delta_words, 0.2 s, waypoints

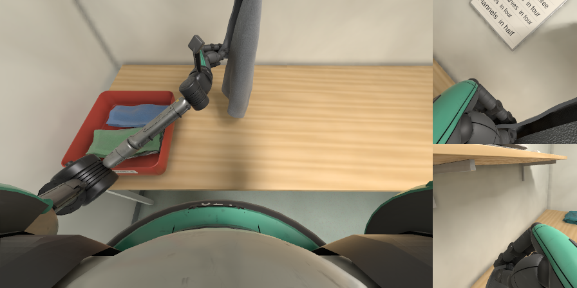R 92 37 484, 1 67 74, 93 -28 24, 0, tips 14 39 125, 22 52 126, 3 52 126, -12 47 122, -27 49 110. L 19 254 495, 73 8 67, 67 1 -74, 0, tips 14 -34 125, 22 -48 125, 4 -49 126, -13 -47 122, -28 -49 109. Base. Head 0 57. Camera 1355, 0 87 49, 100 0 0

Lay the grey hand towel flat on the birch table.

R right 0 tipaway 0t503518494i498490496m500495497r500500500l500501500 L left 1 up 1 tipaway 0t502481493i498508497m500506497r500500500l500499500 B500500500
